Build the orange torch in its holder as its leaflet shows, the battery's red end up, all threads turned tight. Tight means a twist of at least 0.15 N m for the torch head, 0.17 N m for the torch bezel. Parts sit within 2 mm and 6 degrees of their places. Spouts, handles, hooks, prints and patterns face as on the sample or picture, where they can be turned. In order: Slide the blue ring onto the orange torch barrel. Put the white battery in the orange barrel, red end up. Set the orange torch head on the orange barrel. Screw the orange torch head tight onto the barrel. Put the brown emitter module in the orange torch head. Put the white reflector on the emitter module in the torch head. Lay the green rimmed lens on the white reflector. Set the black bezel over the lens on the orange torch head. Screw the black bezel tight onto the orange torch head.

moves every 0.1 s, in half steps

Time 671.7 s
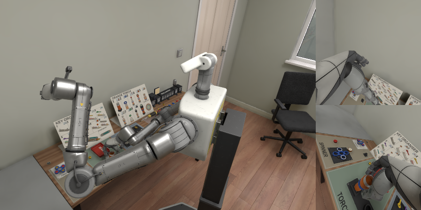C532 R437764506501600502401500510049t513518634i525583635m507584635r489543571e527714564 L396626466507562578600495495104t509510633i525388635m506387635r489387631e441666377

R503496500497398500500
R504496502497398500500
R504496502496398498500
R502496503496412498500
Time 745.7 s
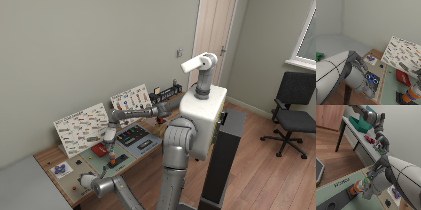C532 R437753506498600496478495402010t517532622i518569623m507548570r489545562e521709565 L421750452500565576600500499024t515477622i517421624m507453580r489457571e515721357

R502506503
R504506502
R504506502
R502508503
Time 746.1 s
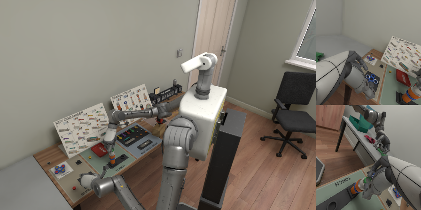C532 R437754507498600496478495402010t517532622i518569623m507548570r489545562e522710564 L421750452500565576600500499024t515477622i517421624m507453580r489457571e515721357

R502508503
R503508500
R503508500
R503508500
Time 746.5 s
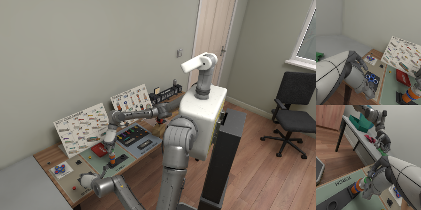C532 R437756507498600495478495402010t517532621i519569623m507548570r489545562e522710564 L421750452500565576600500499024t515477622i517421624m507453580r489457571e515721357

R503498500
hold
hold
hold
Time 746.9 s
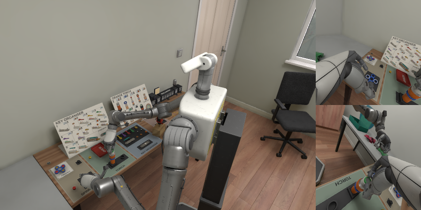C532 R437756507498600495478495402010t517532622i519569623m507548570r489545562e522710564 L421750452500565576600500499024t515477622i517421624m507453580r489457571e515721357

hold
hold
hold
hold
R503496500
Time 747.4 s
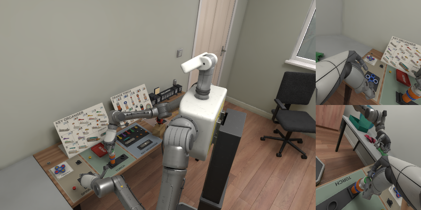C532 R437756507498600496478495402010t517532622i519569623m507548570r489545562e522710564 L421750452500565576600500499024t515477622i517421624m507453580r489457571e515721357

hold
R500496500
R500500500
R502502499
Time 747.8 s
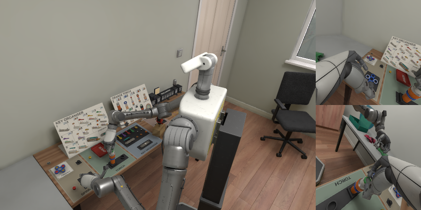C532 R437756506498600496478495402010t517532622i518569623m507548570r489545562e522710564 L421750452500565576600500499024t515477622i517421624m507453580r489457571e515721357

R504504499
R503506500
R504506502
R503498500
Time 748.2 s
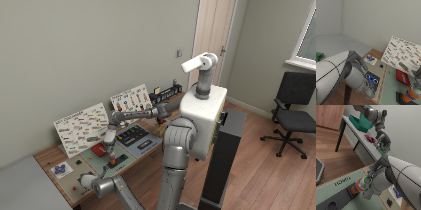C532 R437756506498600496478495402010t517532621i518569623m507548570r489545562e522710564 L421750452500565576600500499024t515477622i517421624m507453580r489457571e515721357

hold
hold
hold
hold
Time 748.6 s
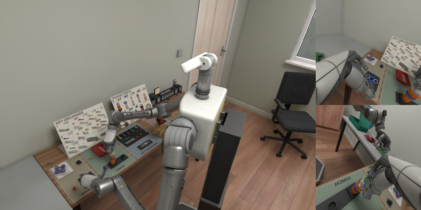C532 R437756506498600496478495402010t517532621i518569623m507548570r489545562e521710564 L421750452500565576600500499024t515477622i517421624m507453580r489457571e515721357

hold
Rt500503500i500497499
Rt500501500i500499500
Rt500499500i500501500
hold
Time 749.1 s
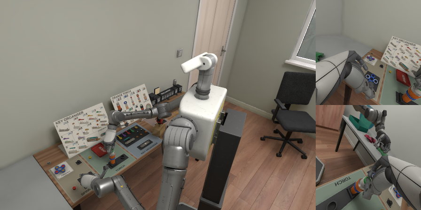C532 R437756506498600496478495402011t517532622i518570624m507548570r489545562e521710564 L421750452500565576600500499024t515477622i517421624m507453580r489457571e515721357

Rt500499500i500501500
Rt500498500i500501500
Rt500496500i500503500
Rt499494500i499505499m500499503r500499503
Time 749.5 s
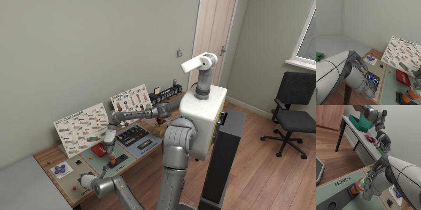C532 R437756506498600496478495402014t516530621i518572624m507548570r489545562e522710564 L421750452500565576600500499024t515477622i517421624m507453580r489457571e515721357

Ri499505500m500499506r500499505
Rm500500507r500499506
Rt500499501m500500506r500499505
Rm500500504
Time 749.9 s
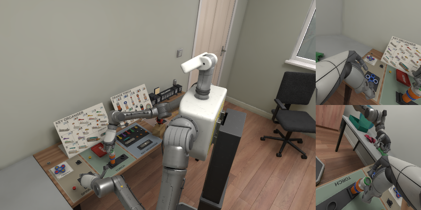C532 R437756506498600496478495402020t516525622i517577624m507547578r489544569e522710564 L421750452500565576600500499024t515477622i517421624m507453580r489457571e515721357

R503494500r500500502
R503484500
R502476503r500500501
R502478506499502496500
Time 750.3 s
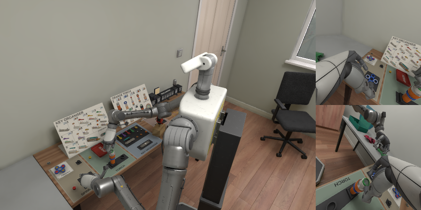C532 R437753506498600496479495402020t515525622i517577624m507547580r489544571e521709564 L421750452500565576600500499024t515477622i517421624m507453580r489457571e515721357

R503484508498504494500
R504490505499502496500
hold
hold
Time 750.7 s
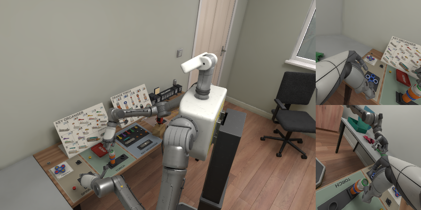C532 R437751507501600495477495403020t515525622i517577624m507547580r489543571e520708565 L421750452500565576600500499024t515477622i517421624m507453580r489457571e515721357

hold
Rt500499501i500502502m500500502
Rt498493507i501511509m499502515
Rt496481512i502523512m498518539
Rt495473509i504526508m499542549
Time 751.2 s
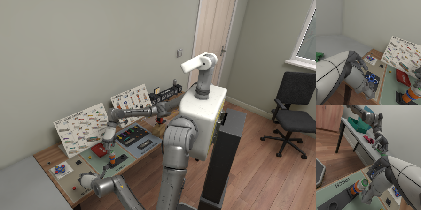C532 R437751507501600495477496403048t512511633i518596635m505555611r489543571e520708565 L421750452500565576600500499024t515477622i517421624m507453580r489457571e515721357

Rt495474503i506518503m501554536
Ri506508500m502542514
Ri504506499m502526502
Rm501513500
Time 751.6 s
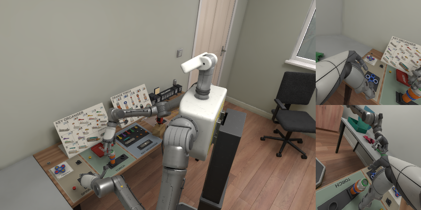C532 R437751507501600495477496403103t509491633i525611635m507609635r489543571e520708565 L421750452500565576600500499024t515477622i517421624m507453580r489457571e515721357

Rt500499500
Rt500502500m499500500
R505496509498502497500t501505501i500496501m500495500
R509490518495504491500t501509501i500493501m500491500
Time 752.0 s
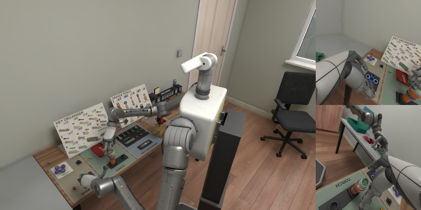C532 R437751508502600495476495403102t509492633i525611635m507610635r489543571e520708565 L421750452500565576600500499024t515477622i517421624m507453580r489457571e515721357

R513484533496508485500t501509500i500490500m500490500
R517480548495510481500i500490499m500489500
R523480566493512478500i500491500m500489500
R531480582491514476500t501503499i500491500m500489500
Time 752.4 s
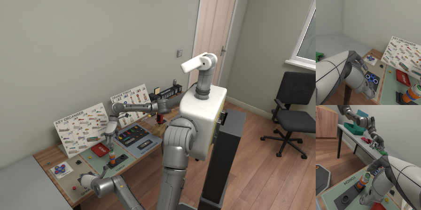C532 R442747519516598489468495406078t511502634i525597636m507595635r489544571e522706571 L421750452500565576600500499024t515477622i517421624m507453580r489457571e515721357

R538482597492516473500t501506500i500490500m500495500
R542486609491518472500t501509500i500496500m500495500
R546490614490522475500t502510500i501496500
R550496616490524477500t500502500i500498500
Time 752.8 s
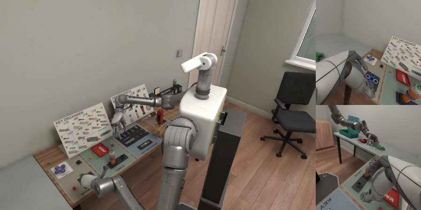C532 R451745542532592479453496412060t512512634i526589636m507588635r489544571e529703581 L421750452500565576600500499024t515477622i517421624m507453580r489457571e515721357

R553500616491524482500t500505500i500494499m500495499r500500497
R554504615492524483500t500502500i500499500m500499500r500500501
R557508615495528487500t500504500i500499500m500499500r500500501
R559510614494530489500t500501500i500502500m500502500
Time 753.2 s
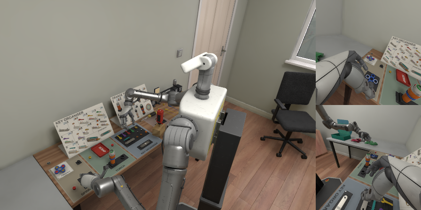C532 R463746566536587467436497423055t513514634i525586635m507586635r489543571e542701591 L421750452500565576600500499024t515477622i517421624m507453580r489457571e515720357

R560510613497530492500i500501500m500501500
R562510609499532496500
R567510608502534499500
R567510605504536502500
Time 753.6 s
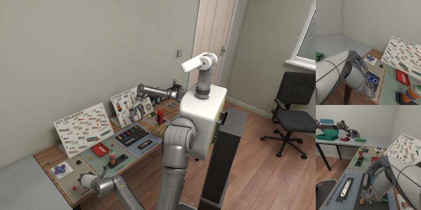C532 R474748586530586458421498438056t513515634i525587635m507587635r489543571e559700598 L421750453500565576600500499024t515477622i517421624m507453580r489457571e515720357

R570508603511538504500
R574506597515542506500
R579506588518546506500
R586508580522548506500
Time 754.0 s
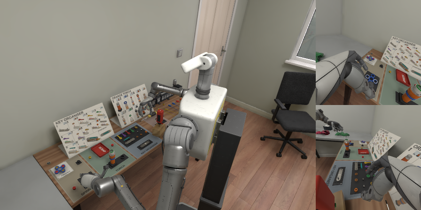C532 R491750610511591461405499470056t513515634i525587635m507587635r489544571e583698602 L421750453500565576600500499024t515477622i517421624m507453580r489457571e515720357

R592512565524552504500
R599516549524558501500
R605524527524560499500
R607530507523562497500
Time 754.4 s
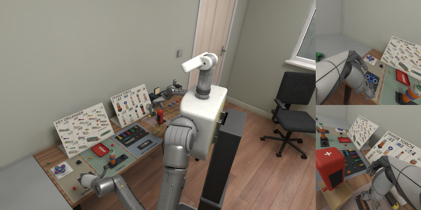C532 R511755620498597476401501512056t513515634i525587635m507587635r489544571e613696596 L422750453500565576600500499024t515477622i517421624m507453580r489457571e515720357

R607538490522562496500e614540403
R602544478521562494500e589568374
R591548474517562492500
R577548472514560492500
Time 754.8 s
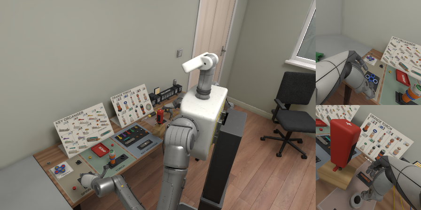C532 R532763618494599491416500554056t513515634i525587635m507587635r489544571e633707572 L422750452500565576600500499024t515477622i517421624m507453580r489457571e515721357

R557546476513554490500
R538544480510544490500
R522536486508534491500
R508528491505524493500
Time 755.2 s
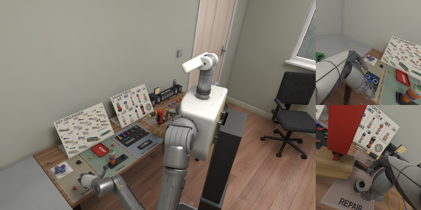C532 R539771615498600499436500577056t513515634i525587635m507587635r489544571e632720551 L421750453500565576600500499024t515477622i517421624m507453580r489457571e515721358

R502518493503514495500
R499508496500506497500
hold
hold
hold
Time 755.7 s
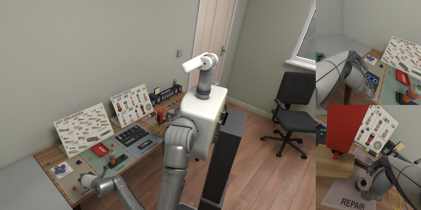C532 R539773614500600499439500579056t513515634i525587635m507587635r489544571e629723547 L421750453500565576600500499024t515477622i517421624m507453580r489457571e515721358

hold
hold
R500500497
R499500496
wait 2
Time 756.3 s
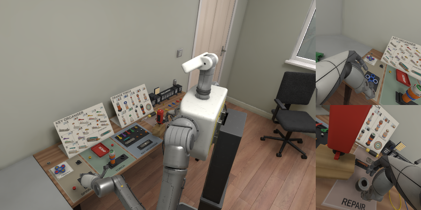C532 R539773614500600499439500579056t513515634i525587635m507587635r489544571e628724547 L421750452500565576600500499024t515477622i517421624m507453580r489457571e515721358

hold
R502506499
R499516498
R498522497
R498522497502500499500
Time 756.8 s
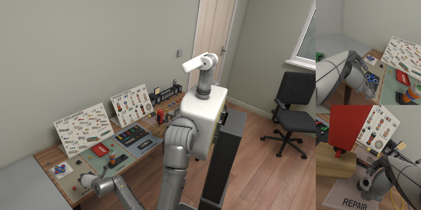C532 R538776614500600499439501579056t513515634i525587635m507587635r489544571e627724546 L421750453500565576600500499024t515477622i517421624m507453580r489457571e515721358

R500520497
R502518499
R503512500
R503508500501500502500
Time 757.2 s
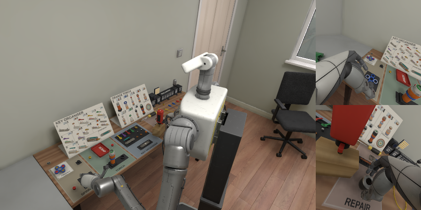C532 R538780614500600500439500579056t513515634i525587635m507587635r489544571e626725545 L421750452500565576600500499024t515477622i517421624m507453580r489457571e515721358

R502504499
hold
hold
Rt500502500i500498500m500498500
Rt501505500i500495500m500495500
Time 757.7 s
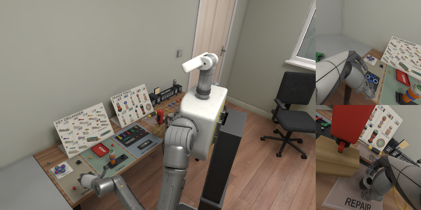C532 R538781614500600500439500579056t513515634i525587635m507587635r489544571e626726544 L421750452500565576600500499024t515477622i517421624m507453580r489457571e515721358

Ri500495500
Rt501504500i500495500m500495500
Rt501504500i500495500m500495500
Ri500495500m500495500
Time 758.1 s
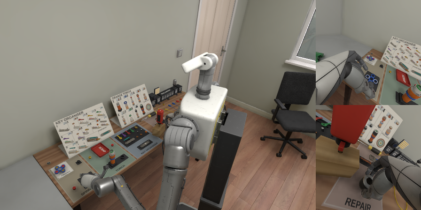C532 R538781614500600500439500579043t514520634i525580635m507580635r489544571e626726544 L421750453500565576600500499024t515477622i517421624m507453580r489457571e515721358

Rt501503500i500495500m500495500
Rt501504500i500495500m500495500
Rt500499500i500495500m500501500
Ri500495500
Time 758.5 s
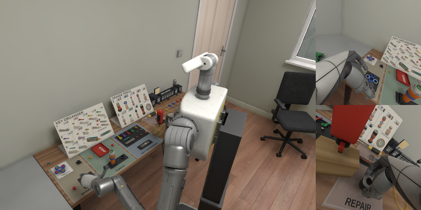C532 R538781614500600500439500579038t514521634i526575635m507577636r489544571e626726544 L421750452500565576600500499024t515477622i517421624m507453580r489457571e515721358

Rt500505499i500499499m500497499
Rt501514498i499497499m500493498r500500497
Rt501514498
R502494499t501510499m500495499r500500497
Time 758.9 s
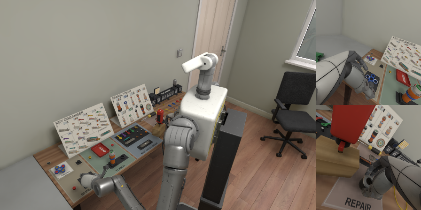C532 R538781614500600500439500579036t514523634i525575635m507577635r489544569e626726544 L421750453500565576600500499024t515477622i517421624m507453580r489457571e515721358

R502486499t501511498i500495499m500494499r500500497
R503480500t501513498i499494499m500493498r500500497
R503478500t501513498m500492498r500500497
R502474499t501514497i499493498m500491497r500501497
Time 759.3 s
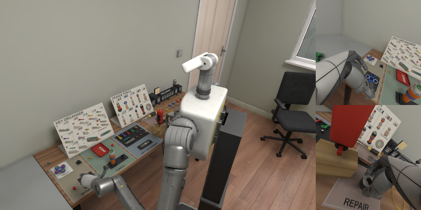C532 R538777614500600500439500579036t514523634i525575635m507577635r489544565e627725545 L421750453500565576600500499024t515477622i517421624m507453580r489457571e515721358

R502472499t501515497i499492498r500501497
R502482499t501515497r500501497
Rt501516497
Rt501516497r500501498
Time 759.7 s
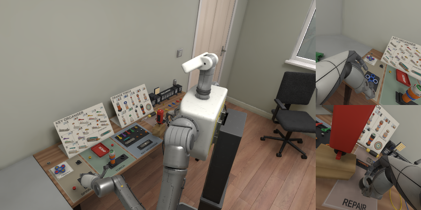C532 R538774614500600500439500579036t514523634i526574635m507576635r489545561e628724546 L421750453500565576600500499024t515477622i517421624m507453580r489457571e515721358

Rt501516497
R500496500t501516497r500501499
R501482502498496501500t501516497
R501466502497490502500t501516497
R498450504495482507500t501516497
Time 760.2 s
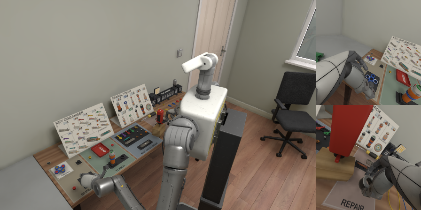C532 R538769614499600499435500576036t514523634i526574635m507576635r489546560e629722548 L421750453500565576600500499024t515477622i517421624m507453580r489457571e515721358

R490436510492474509500t501516497
R476424521489462511500t501517496
R458420530484452512500t501519496i499492498m499490497
R430432537478446514500t501520495i499491498
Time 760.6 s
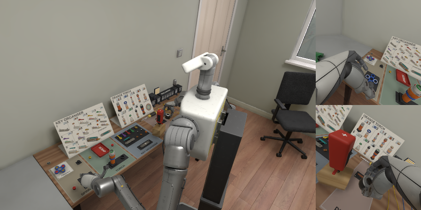C532 R531754618493599488416500554035t514523634i526574635m507576635r489546560e635709568 L421750452500565576600500499024t515477622i517421624m507453580r489457571e515721358

R408446539474442513500t501519496e441410648
R393464525473440511500t501519496e403436629
R384474504472440509500t501519496e375468600
R385482476472442507500t501519496
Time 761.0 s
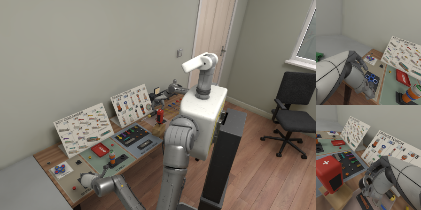C532 R508748621497594466401501513035t514523634i526574635m506576635r489546560e616695595 L421750453500565576600500499024t515477622i517421624m507453580r489457571e515721358

R389486452475444504500t501519496
R395490435478446502500t501519496
R401492422480448500500t501519496
R407494410485450497500t501519496
